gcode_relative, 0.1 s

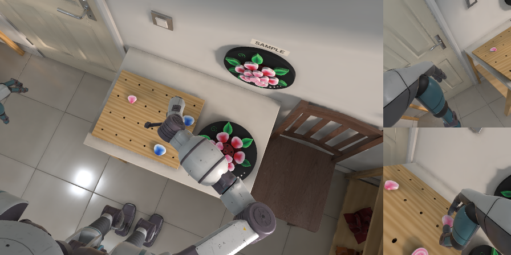R 618 -68 67, 1 1 -100, 99 14 1, 17, tips 25 31 134, 25 83 135, 9 54 82. L 380 522 235, 1 0 -100, -100 0 -1, 119, tips 22 14 152, 30 -130 154, 6 -130 154. Base. Camera 288 -267 1412, 21 8 -97, 36 -93 0

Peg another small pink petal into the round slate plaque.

T1 G91 G1 X-4.1 Y-26.5 Z4.5 A0.0 B0.2 C-0.9 S2.1
T1 M100 (middle) 0.0 0.6 -1.0
